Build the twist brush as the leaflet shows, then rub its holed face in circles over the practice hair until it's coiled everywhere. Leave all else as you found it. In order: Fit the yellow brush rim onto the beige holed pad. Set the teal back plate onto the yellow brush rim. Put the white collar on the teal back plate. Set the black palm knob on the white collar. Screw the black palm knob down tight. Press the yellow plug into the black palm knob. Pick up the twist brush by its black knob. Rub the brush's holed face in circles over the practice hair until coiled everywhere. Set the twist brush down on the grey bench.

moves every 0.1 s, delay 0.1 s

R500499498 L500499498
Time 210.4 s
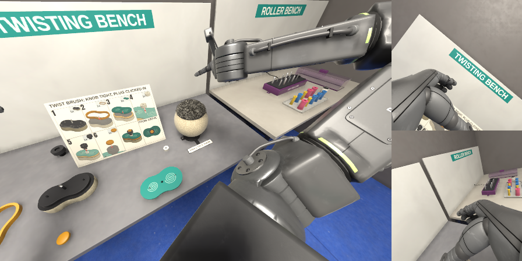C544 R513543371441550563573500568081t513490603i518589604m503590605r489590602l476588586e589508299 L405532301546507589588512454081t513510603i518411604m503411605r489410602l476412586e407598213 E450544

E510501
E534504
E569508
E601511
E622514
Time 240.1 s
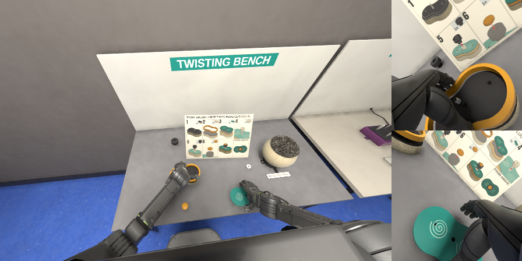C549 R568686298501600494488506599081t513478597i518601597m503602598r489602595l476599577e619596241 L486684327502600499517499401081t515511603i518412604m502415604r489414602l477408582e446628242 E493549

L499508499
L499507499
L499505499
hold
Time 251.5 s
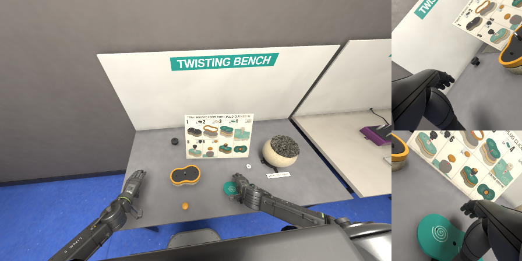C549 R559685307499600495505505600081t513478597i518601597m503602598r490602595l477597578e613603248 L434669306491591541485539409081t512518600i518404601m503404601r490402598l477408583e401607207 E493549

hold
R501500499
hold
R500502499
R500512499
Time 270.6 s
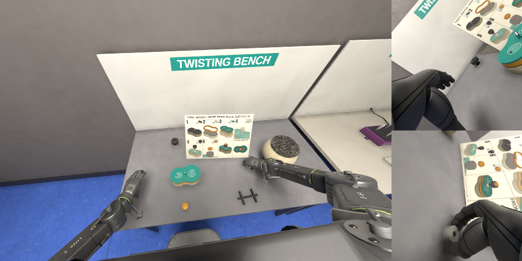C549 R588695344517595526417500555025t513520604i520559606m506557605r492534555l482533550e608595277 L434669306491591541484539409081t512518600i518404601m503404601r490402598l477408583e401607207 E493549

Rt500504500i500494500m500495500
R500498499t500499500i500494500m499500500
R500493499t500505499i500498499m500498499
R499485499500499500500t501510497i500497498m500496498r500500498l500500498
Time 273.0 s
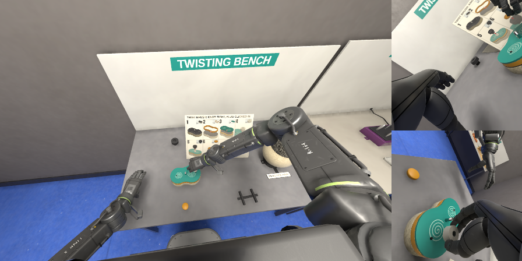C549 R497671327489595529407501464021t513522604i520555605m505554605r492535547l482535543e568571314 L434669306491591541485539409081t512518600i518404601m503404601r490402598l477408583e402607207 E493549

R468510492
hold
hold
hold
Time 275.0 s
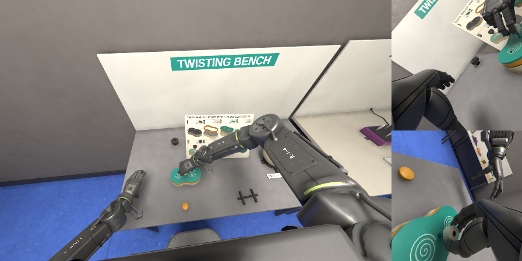C549 R488677326485595526411498455021t513522604i520555605m505554605r492535547l482535543e560578313 L434669306491591541485539409081t512518600i518404601m503404601r490402598l477408583e402607207 E493549

R501514499
R501513499
R501512499
hold
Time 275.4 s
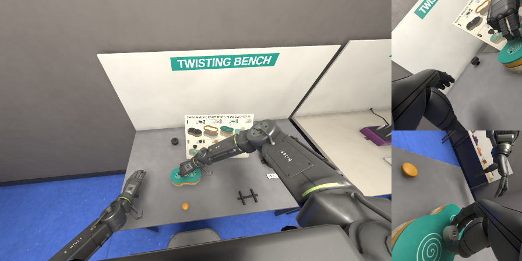C549 R488681327485595526411498455021t513522604i520555605m505554605r492535547l482535543e560582312 L434669306491591541485539409081t512518600i518404601m503404601r490402598l477408583e402607207 E493549

hold
hold
hold
R501500499500501500500t500509498i499495499m500496499r500501500 L514500499t500498501i500505502m500502501r500504502l500504503
Rt500503500i500498500m500499500 L529500497t500495503i500507504m500504503r500506503
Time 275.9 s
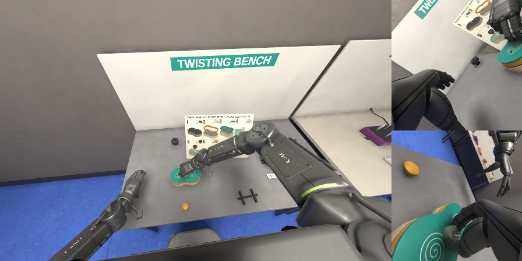C549 R488682327485595526411498455020t513522604i520555605m505554605r492535547l482535543e559583311 L434669306491591541485539409081t512518600i518404601m503404601r490402598l477408583e402608207 E493549

Rt500499500i500501500m500501500r500499500 L546499489r500506503
R502499500500500500500t500499500i500501500m500501500r500499500 L555499479t500495503i500504502m500504503r500505502
R502494500t501498500i500503500m500502500 L553499464i500501500m500501500e530511474
R502487499t501498500i500503500m500503500 L544499450t500492502i500503501m500502500r500502501e526502462
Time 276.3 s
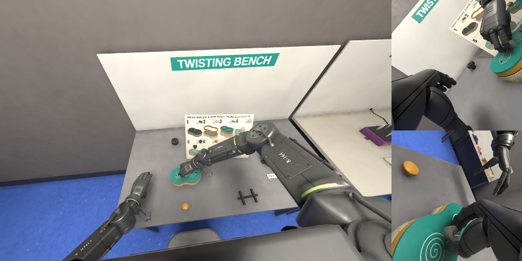C549 R489682326485595526410498456024t512520604i520557605m505556605r492535547l482535543e560583311 L447669303491591541485539409081t512512603i518411604m503408604r490409601l477412586e410613203 E493549

R503478499500503501500t500495500i500506500m500507500r500500501l500500501 L526499439t500498501i500500501m500503501e517488452
R507471498501507502500t500490500i500510500m500512500r500500503 L509499433t500497501m500501501e509476447
R522468498501515504500t500485500i500515500m500516500r500499503l501498504 L487499435t500502500m500502501e497464450
R539469497501523505500t500482500i500517500m500517500r500499506l500499503 L470499441e488457457
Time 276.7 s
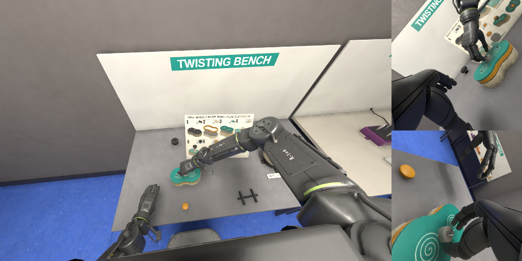C549 R490675327485595527409497459039t513513605i520565605m505565606r492535549l481535544e565577313 L456669285491591541485539409081t512508604i518412605m503410605r490411602l477412586e414607188 E493549

R554474497501530507500t500488500m500512500l501499505 L456500454e480456469
R563479497502533508500 L451500467e477461481
R568485497502535509500r499500502l500499503 L461500480e481472491
R571489497502535508500 Le489485497
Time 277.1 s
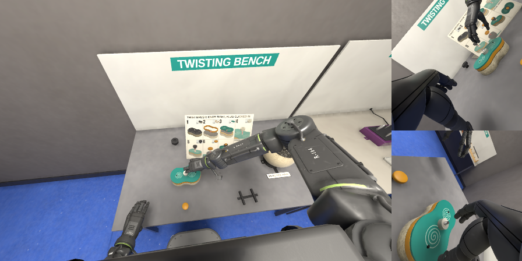C549 R505668326487594532401491489068t513499605i520580605m505579606r492534554l482533549e590578305 L443669271492591541485539409081t512510603i518413605m503411605r490411602l477412586e408594180 E493549

R572492497502536508500r500500501
R574494497502536508500
R575497497503536508500e553512430
R575498497503536507500e543505436
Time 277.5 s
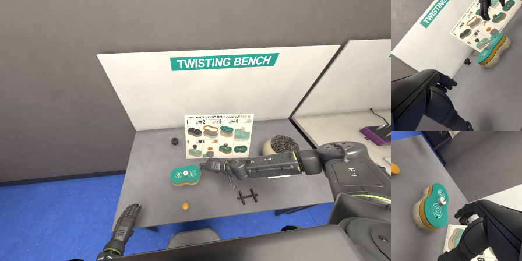C549 R527665326492592537405481526068t513499605i520580605m505580606r492534555l482533550e611583285 L439669269491591541484539409081t512510603i518413605m503411605r490411602l477412586e406593180 E493549

R574500497503536507500e534499444
R572501497503536508500e527494453
R572504497503536508500e521492462
R570506497503535508500e516491471
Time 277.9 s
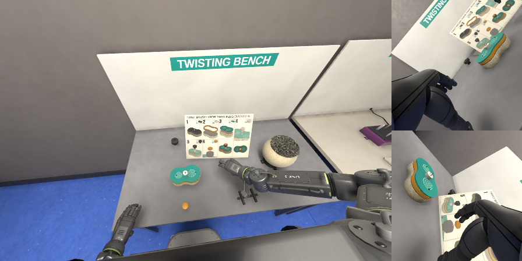C549 R553665326501591541428472563068t513499605i520580605m505580606r492534555l482533550e621582269 L439669269491591541484539409081t512510603i518413605m503411605r490411602l477412586e406593180 E493549

R567510497502534508500
R560513497502532507500
R543512498502523505500
hold
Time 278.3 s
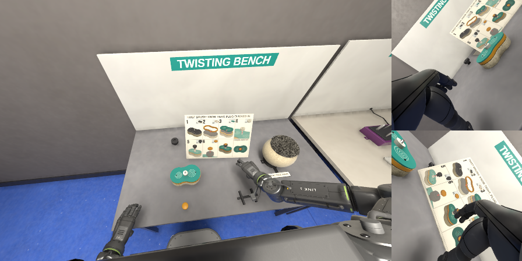C549 R570667325507591541453467582068t513499605i520580605m505580606r492534555l482533550e624581263 L439669269491591541484539409081t512510603i518413605m503411605r490411602l477412586e406593180 E493549

hold
hold
hold
hold
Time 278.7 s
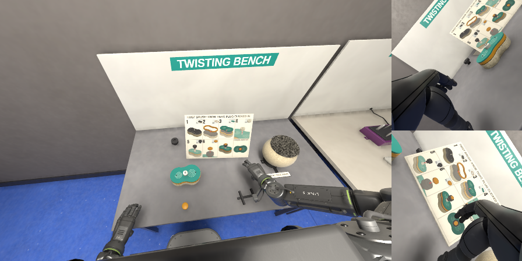C549 R574669325509590542459465584068t513499605i520580605m505580606r492534555l482533550e624581263 L439669269491591541484539409081t512510603i518413605m503411605r490411602l477412586e406593180 E493549

hold
hold
R499500500
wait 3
B500500501
B501502507
B502506519
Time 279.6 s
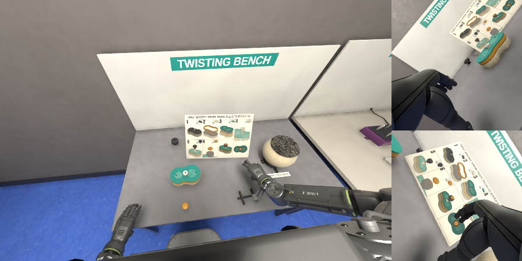C549 R574669325509590542459465584068t513499605i520580605m505580606r492534555l482533550e623581263 L439669269491591541484539409081t512510603i518413605m503411605r490411602l477412586e406593180 E493549

B503511533
R497499500 B504516546
B504520557
B505523567
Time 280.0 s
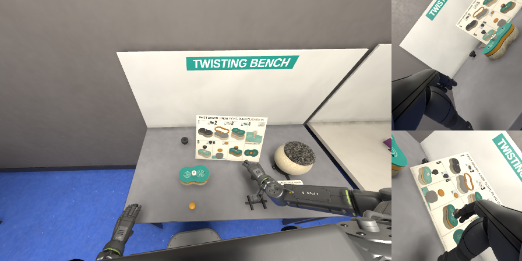C549 R574669325509590542459465584068t513499605i520580605m505580606r492534555l482533550e623581263 L438669269491591541484539409081t512510603i518413605m503411605r490411602l477412586e405593180 E493549

B506525574
B506527578
B506527580
B505527579
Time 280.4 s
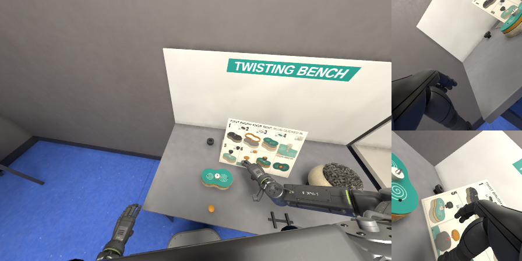C549 R574669325509591542459465584068t513499605i520580605m505580606r492534555l482533550e623581262 L439669269491591541484539409081t512510603i518413605m503411605r490411602l477412586e406593180 E493549

B505525575
B505523568
B505520559
R501500499 B504516548
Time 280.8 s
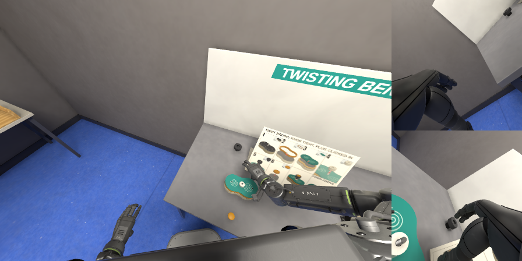C549 R574669325509590542459465584068t513499605i520580605m505580606r492534555l482533550e624581263 L439669269491591541485539409081t512510603i518413605m503411605r490411602l477412586e407593180 E493549

B503512535
B502507522
hold
hold
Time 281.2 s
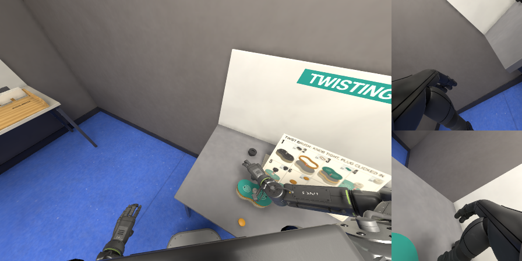C549 R574669325509590542459465584068t513499605i520580605m505580606r492534555l482533550e624581263 L439669269491591541485539409081t512510603i518413605m503411605r490411602l477412586e407593180 E493549

hold
hold
hold
hold
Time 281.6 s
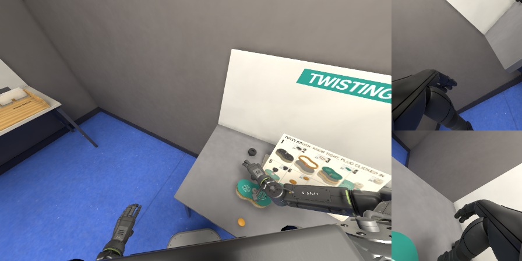C549 R574669325509590542459465584068t513499605i520580605m505580606r492534555l482533550e623581263 L439669269491591541484539409081t512510603i518413605m503411605r490411602l477412586e406593180 E493549

E495500
E476503
E447507
E421511
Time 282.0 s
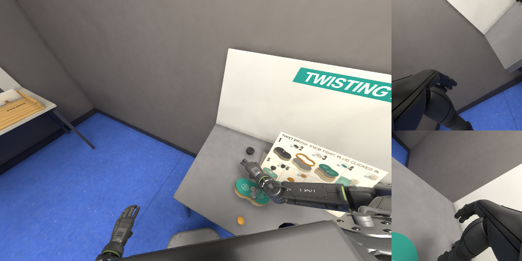C549 R567669330506590542453465581068t513499605i520580605m505580606r492534555l482533550e621581272 L436669264488591540491539408081t512510603i518413605m503411605r490411602l477412586e410593173 E489549

E411512
E424510
hold
hold
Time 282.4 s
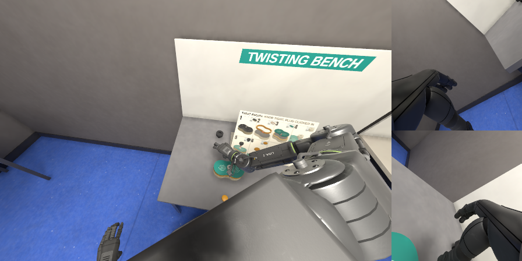C552 R532668346492590542430465562068t513499605i520580605m505580606r492534555l482533550e601580307 L428668241476591534521539410081t512510603i518413605m503411605r490411602l477412586e433592147 E470552

hold
hold
hold
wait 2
R501499515499506502500
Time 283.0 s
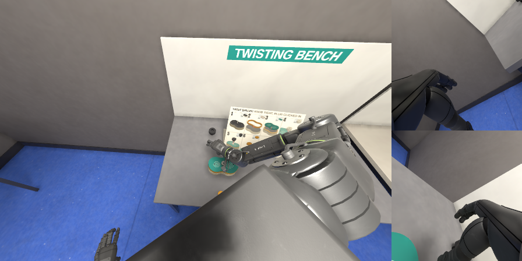C552 R528668346491590542428465560068t513499605i520580605m505580606r492534555l482533550e599580310 L428668239475591533523539411081t512510603i518413605m503411605r490411602l477412586e436592145 E469552

R502499531499513505500
R503499547498519507500
R503499555497523508500
R504500559497524509500
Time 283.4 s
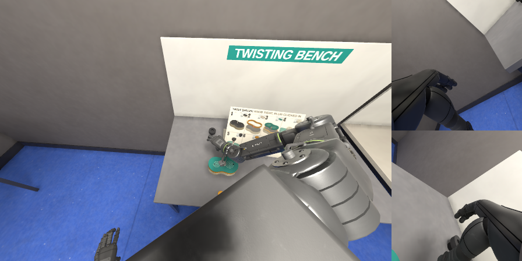C552 R529668358492591541441463571068t513499605i520580605m505580606r492534555l482533550e597582311 L428668239475591534523539411081t512510603i518413605m503411605r490411602l477412586e436592145 E469552

R504501560496525508500
R504502556493524506500
R503503550488522503500
R503504546484520502500e475500520
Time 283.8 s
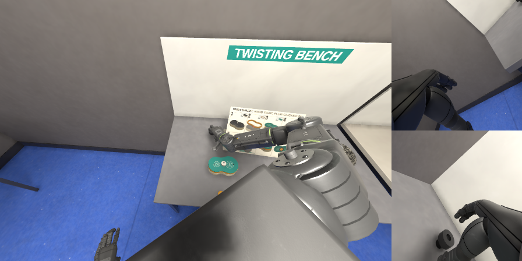C552 R530669376496593536464465586068t513499605i520580605m505580606r492534555l482533550e591586315 L428668239475591533523539411081t512510603i518413605m503411605r490411602l477412586e436592145 E469552

R502505544482519502500
R502508543481519502500
R502511542481519501500
R502517537481519501500
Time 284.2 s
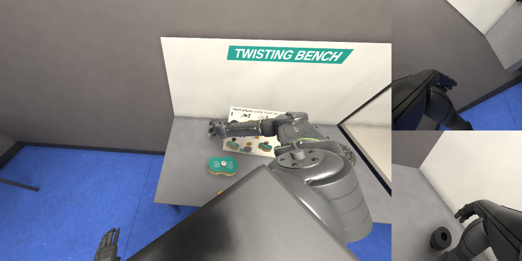C552 R531672389500599517483483597068t513499605i520580605m505580606r492534555l482533550e581586321 L428668239475591533523539411081t512510603i518413605m503411605r490411602l477412586e436592145 E469552

R501521530482518501500
R500517519487513501500
hold
hold
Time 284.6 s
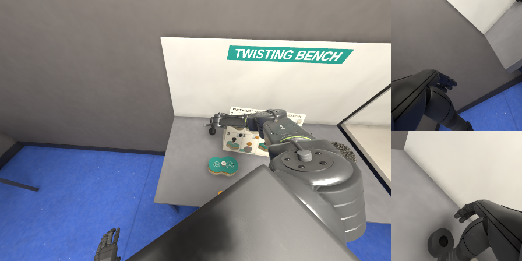C552 R532678396500600500499500600068t513499605i520580605m505580606r492534555l482533550e569588325 L428668239475591533523539411081t512510603i518413605m503411605r490411602l477412586e436592144 E469552

hold
hold
hold
R502501498
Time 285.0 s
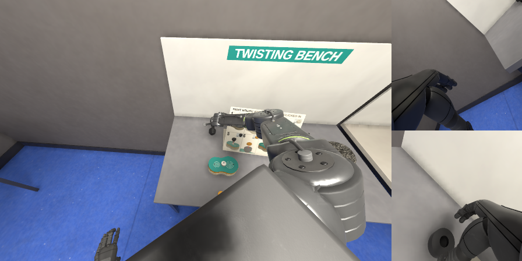C552 R531678397500600500500500600068t513499605i520580605m505580606r492534555l482533550e568589326 L428668239475591533523539411081t512510603i518413605m503411605r490411602l477412586e436592145 E469552

R504503498
R504509497
R503515498
R501520498
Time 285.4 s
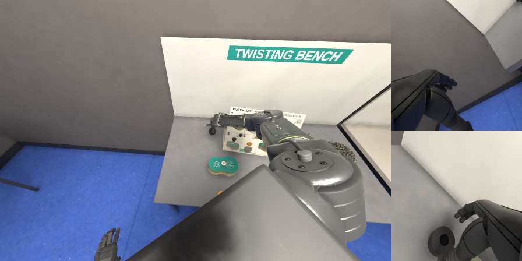C552 R532681396500600500500500600068t513499605i520580605m505580606r492534555l482533550e568590325 L428668239475591533523539411081t512510603i518413605m503411605r490411602l477412586e436592144 E469552

R501522499
R500520499
R500516499
R501512499
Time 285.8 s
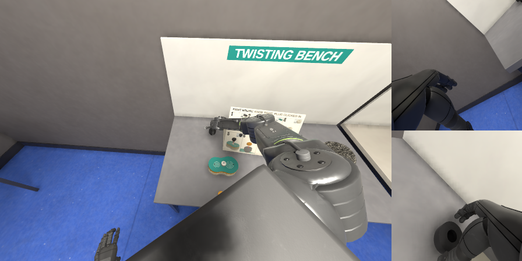C552 R532688396500600500500500600068t513499605i520580605m505580606r492534555l482533550e562594324 L428668239475591533523539411081t512510603i518413605m503411605r490411602l477412586e436592144 E469552

R500509499
hold
R500502499
hold
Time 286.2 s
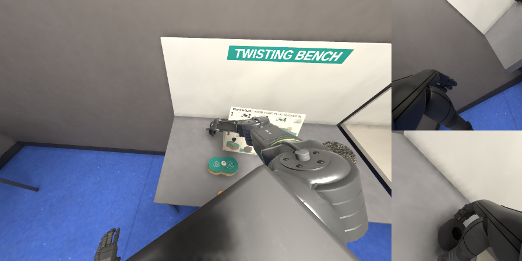C552 R532690396500600500500500600068t513499605i520580605m505580606r492534555l482533550e560596323 L428668239475591533523539411081t512510603i518413605m503411605r490411602l477412586e436592144 E469552

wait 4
R501498499
hold
hold
hold
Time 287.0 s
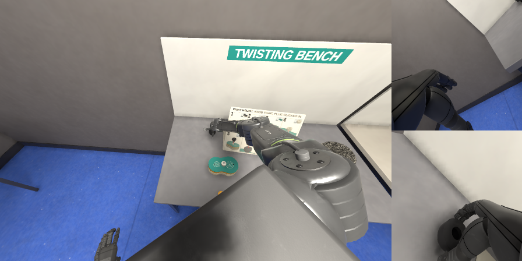C552 R533689396500600500500500600068t513499605i520580605m505580606r492534555l482533550e560596323 L428668239475591533523539411081t512510603i518413605m503411605r490411602l477412586e436592144 E469552

Rt500502500i500497500m500498500
Rt500505500i500495500m500496500
Rm500496500
Rt500504500i500495500m500495500
Rt500504500i500495500m500495500
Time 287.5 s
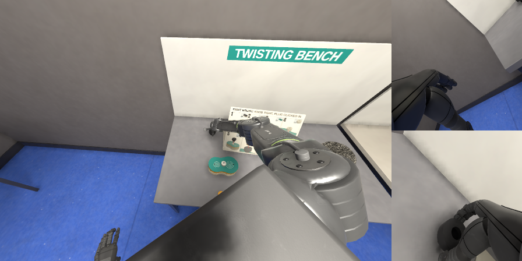C552 R533689396500600500500500600060t513503605i520575605m505576606r492534555l482533550e560596323 L428668239475591533523539411081t512510603i518413605m503411605r490411602l477412586e436592144 E469552

Rt500504500i500495500m500495500
Rt500504500i500495500m500495500
Rt500504500i500495500m500495500
Rt500504500i500495500m500495500
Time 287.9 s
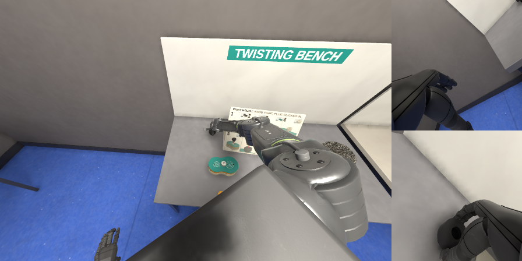C552 R533689396500600500500500600050t513507605i520569605m505570606r492534555l482533550e560596323 L428668239475591533523539411081t512510603i518413605m503411605r490411602l477412586e436592144 E469552

Rt500499500i500500499m500495500
Rt500502500i500499500m500499500
Rt500510500i500496500m500496499r500500499l501500499
Rt501519498i499492500m500494498r500500497l501500498
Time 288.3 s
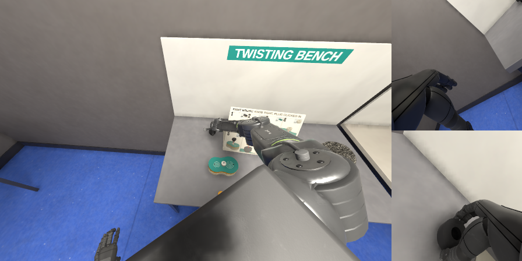C552 R533689396500600500500500600048t513507605i520568605m505567606r492534555l482533550e560596323 L428668239475591533523539411081t512510603i518413605m503411605r490411602l477412586e436592144 E469552

Rt501520498i499491499m500492498
Rt501520497i499490499m500491498l501500498
Rm500490497r500500498l501500498
Rr500500498
Ri499489499m500490498r500500498l500500498
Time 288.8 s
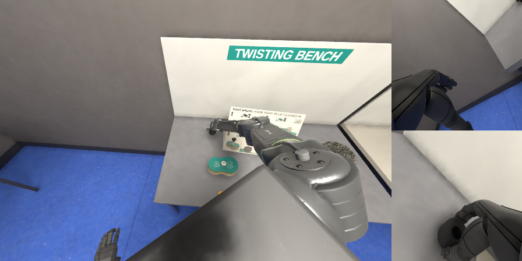C552 R533689396500600500500500600045t513509605i520567605m505567605r492533552l483533547e560596323 L428668239475591533523539411081t512510603i518413605m503411605r490411602l477412586e436592144 E469552

hold
Rr500500498l500500498
hold
hold
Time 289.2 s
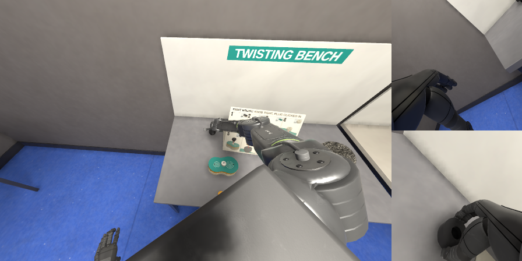C552 R533689396500600500500500600045t513509605i520567606m505567605r492533549l483533544e560596323 L428668239475591533523539411081t512510603i518413605m503411605r490411602l477412586e436592144 E469552

Rr499501499l500501499 Lr500501500
Li501498499m501500500r500517500l500507503
Lt500501500i502498499r501544489l503531505
Lm502499500r502553464l505551488
Rt502519497r500501499l500501499 Lr501536455l505547465
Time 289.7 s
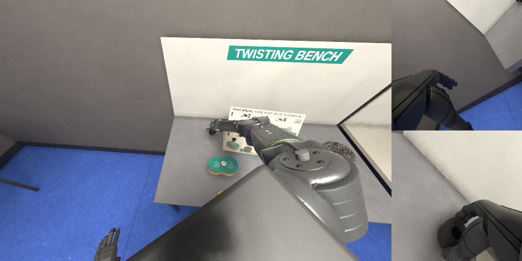C552 R533689396500600500500500600045t513509605i520567606m505567605r491534548l482534543e560596323 L428668239475591533523539411081t512510603i519414605m505411605r491462581l481454585e436592145 E469552

Ll501524462
Lr500501485l501504475
hold
R500498499 Lr501500498l501500497
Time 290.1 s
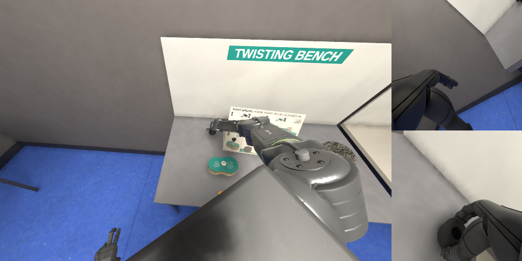C552 R533689396500600500500500600045t513509604i520567606m505567605r492535548l482535543e560596323 L428668239475591533523539411081t512511603i519414605m505410605r491466557l482467552e436592144 E469552

R500492499
R499485499500499500500
R493476498500494500500 Ll500500499
R485469496500487500500
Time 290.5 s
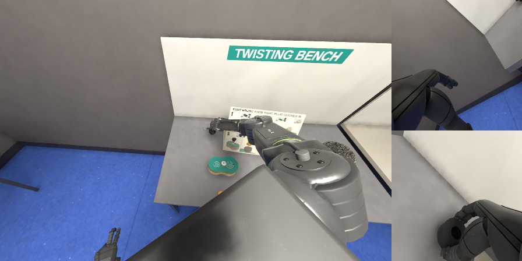C552 R532686396500600500498500600045t513509604i520567606m505567605r492535548l482535543e563594324 L428668239475591533523539411081t512511603i519414605m505410605r492466556l482467551e436592144 E469552

R475462487500478500500e528471509
R467457477500471500500
R463458463500466501500
R461461451499464501500
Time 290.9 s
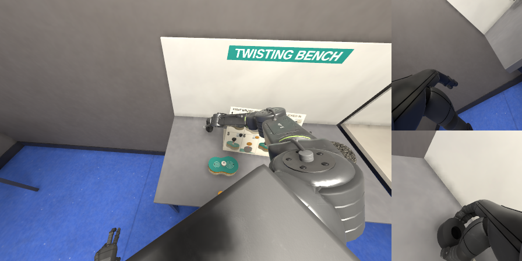C552 R523674391501600501472499596045t513509604i520567606m505567605r492535548l482535543e573584326 L428668239475591533523539411081t512511603i519414605m505410605r492466556l482467550e436592144 E469552

R462467443499462501500
R463472437499462500500
R464477434499462500500
R465481432499462500500e511482501
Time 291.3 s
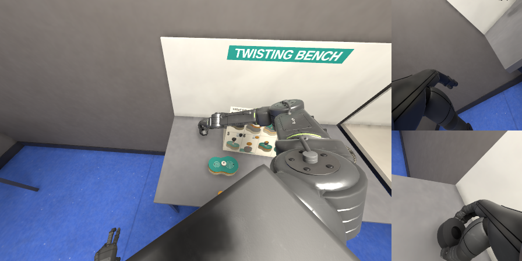C552 R512664373501600501437500578045t513509604i520567606m505567605r492535548l482535543e580577326 L428668239475591533523539411081t512511603i519414605m505410605r492466556l482467550e436592145 E469552

R466485430499461501500e505484503
R468488429499461501500e500486505
R469491428499461501500e494489507
R470494428499462500500e489491509
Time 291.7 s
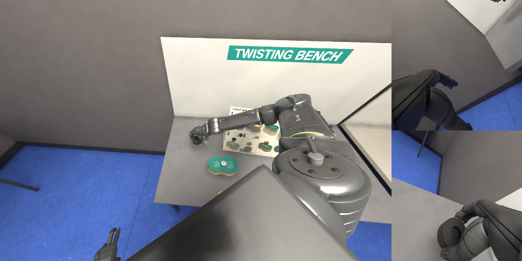C552 R502660352500600501411500546045t513509604i520567606m505567605r492535548l482535543e582573327 L428668239475591533523539411081t512511603i519414605m505410605r492466556l482467550e436592145 E469552

R471497427499462500500e482492512
R471500427499462500500
R472504427499461500500
R473508428499461500500
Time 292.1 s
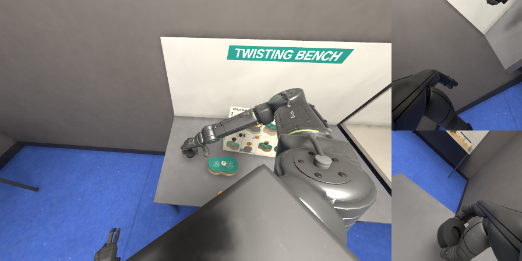C552 R493660330500600500400500507045t513509604i520567606m505567605r492535548l482535543e575571331 L428668239475591533523539411081t512511603i519414605m505410605r492466556l482467550e436592145 E469552

R476517433500462500500
R480523442500466500500
R487521461500475500500
R494513478
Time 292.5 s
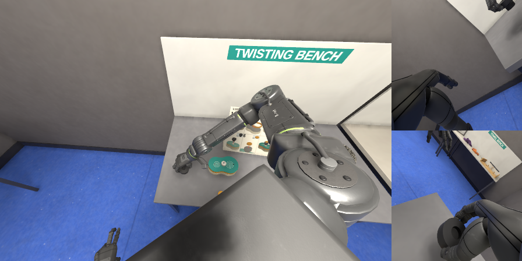C552 R486666311500600501405500470045t513509604i520567606m505567605r492535548l482535543e561573335 L428668239475591533523539411081t512511603i519414605m505410605r492466556l482467550e436592145 E469552

hold
hold
hold
hold
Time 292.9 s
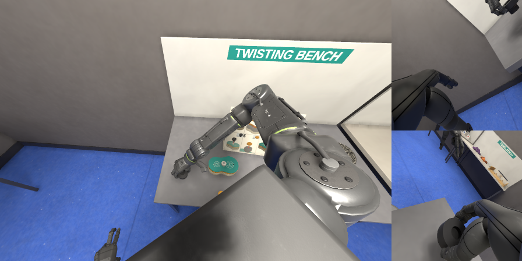C552 R486667309500600500406500465045t513509604i520567606m505567605r492535548l482535543e558573335 L428668239475591533523539411081t512511603i519414605m505410605r492466556l482467550e436592145 E469552

B500500499
B499500493
B497501481
B494502466
